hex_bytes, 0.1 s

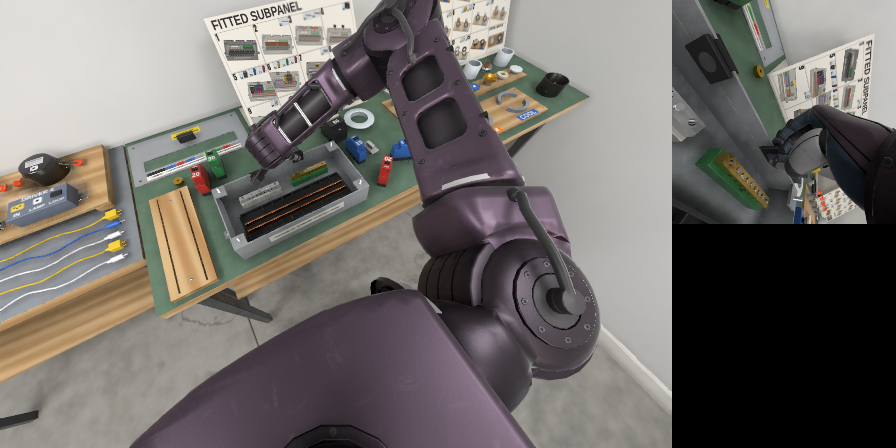R -110 445 451, 41 85 32, -50 -8 86, 9, tips 13 27 104, 21 48 106, 5 49 105, -9 36 47, -18 35 43. Base. Camera 1364, 0 88 47, 100 0 0

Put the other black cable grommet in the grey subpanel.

8177FC81C800800800FFF800800800800800800800800800800800800800800800800800800
